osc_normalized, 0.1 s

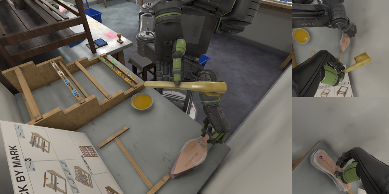R 595 179 881, 31 -20 -93, 52 85 -1, 14, tips 15 32 125, 24 61 126, 6 62 126, -10 40 67, -21 39 60. L 641 32 1161, 90 25 -35, 39 -9 92, 4, tips 13 -38 123, 21 -55 127, 5 -58 125, -12 -58 120, -28 -65 110. Base. Camera 901 40 1387, -63 -21 -75, -31 95 -1

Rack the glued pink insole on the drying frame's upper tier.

[0.000, 0.000, 0.000, 0.000, 0.000, 0.000, 0.72, 0.000, 0.000, 0.000, 0.000, 0.000, 0.000, 0.000, 0.000, 0.000, 0.000, 0.000, 0.000, 0.000, 0.000, 0.000, 0.000, 0.000, 0.000, 0.000, 0.000, 0.000, 1.00, 0.000, 0.000, 0.000, 0.000, 0.000, 0.000, 0.000, 0.000, 0.000, 0.000, 0.000, 0.000, 0.000, 0.000, 0.000, 0.000, 0.000, 0.000]
